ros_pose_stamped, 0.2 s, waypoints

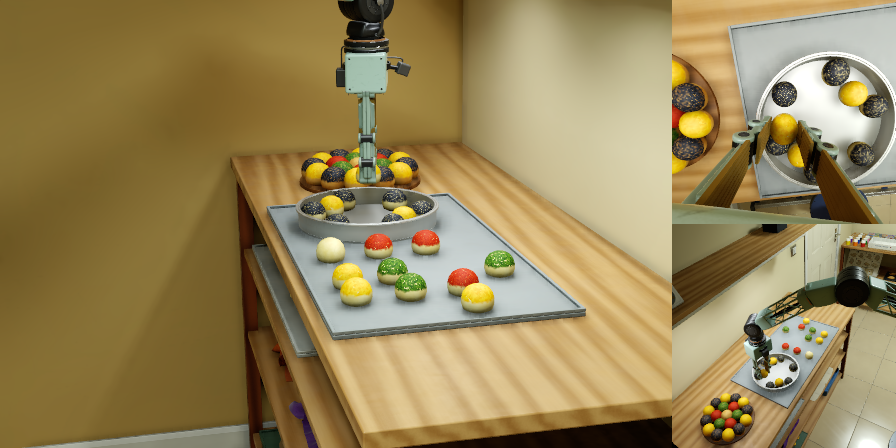R 996 350 101, 0 0 -100, -26 -97 0, 44. Base. Camera 521 -1829 630, 18 94 -28, 98 -19 -2
pose: {position: {x: 0.9962, y: 0.3505, z: 0.1013}, orientation: {x: 0.991, y: -0.130, z: -0.001, w: 0.001}}
gripper: {position: 0.0445}
base: {forward: 0.0000, left: 0.0000, turn_left: 0.000}

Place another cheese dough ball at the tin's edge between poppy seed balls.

pose: {position: {x: 0.9959, y: 0.3501, z: 0.0823}, orientation: {x: 0.992, y: -0.130, z: -0.001, w: 0.000}}
gripper: {position: 0.0439}
base: {forward: 0.0000, left: -0.0001, turn_left: 0.000}
